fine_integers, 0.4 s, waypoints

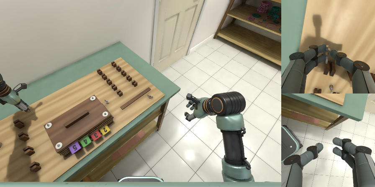R 439 -226 955, 39 16 -91, 81 -53 26, 19, tips 0 -19 146, 12 18 147, -12 17 147. L 482 601 890, -1 0 -100, -55 -84 0, 6, tips 0 13 145, 12 -10 146, -12 -10 146. Base. Head 0 54. Camera 125 2 1530, 58 0 -81, 0 -100 0
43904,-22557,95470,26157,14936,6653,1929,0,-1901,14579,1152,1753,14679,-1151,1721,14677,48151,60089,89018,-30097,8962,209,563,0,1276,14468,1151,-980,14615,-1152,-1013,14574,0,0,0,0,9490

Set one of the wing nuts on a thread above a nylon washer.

43947,-22618,96222,26158,14935,6666,1901,0,-1903,14607,1152,1761,14686,-1152,1733,14715,49251,48870,94148,-29012,12273,855,0,0,-513,13560,1151,372,13985,-1152,302,13953,13,-19,2,10,9492
